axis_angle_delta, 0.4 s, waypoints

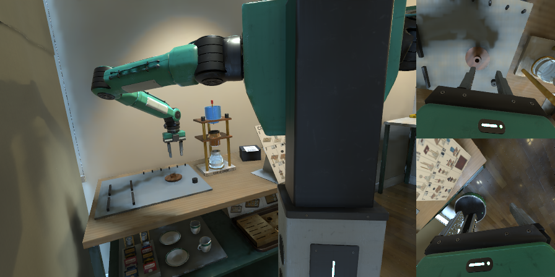R 480 -368 472, 0 0 -100, 0 -100 0, 110. L 471 526 142, 0 0 -100, 52 -86 0, 48. Base. Camera -578 164 461, 96 17 -22, 16 -98 -7

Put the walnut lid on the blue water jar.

right position: 0.0 0.0 0.0
left position: -2.2 2.1 -8.5; rotation: -0.15 0.25 -0.96 0.5
